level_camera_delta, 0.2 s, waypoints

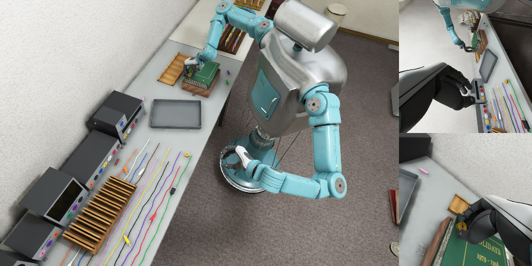R -5 982 1081, 0 100 0, -84 0 54, 15, tips 12 31 124, 24 61 125, 6 62 125. L 139 809 414, -67 73 12, 5 21 -98, 15, tips 15 -32 125, 24 -62 125, 6 -62 126. Base. Camera 1110, 4 83 55, 100 -5 0

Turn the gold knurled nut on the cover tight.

R500500501500517499485t513528488i497487495m500488494 L500500500t500500501i500500500m500500500
